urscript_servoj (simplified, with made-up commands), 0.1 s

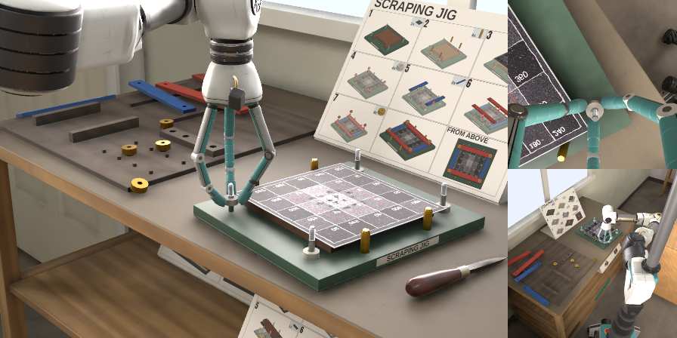R joints 104 133 -107 132 78 -90 -82, 153 -607 45, 0 0 -100, 13 99 0, 20, tips 0 -14 199, 17 9 200, -13 9 199. Torso joints 371. Base. Camera -891 -947 508, 90 26 -36, 28 -96 0
servoj([1.8143, 2.3153, -1.8759, 2.3019, 1.3582, -1.5649, -1.4279])
rq_move(226)
set_thumb([0.000, -0.014, 0.199])
set_index([0.017, 0.009, 0.200])
set_middle([-0.013, 0.009, 0.199])
set_torso([0.371])
set_base([0.000, 0.000, 0.0000])

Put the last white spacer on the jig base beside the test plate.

servoj([1.8218, 2.2912, -1.7702, 2.3491, 1.4282, -1.6633, -1.3632])
rq_move(214)
set_thumb([0.000, -0.021, 0.199])
set_index([0.021, 0.011, 0.200])
set_middle([-0.017, 0.011, 0.199])
set_torso([0.372])
set_base([0.000, 0.000, 0.0002])
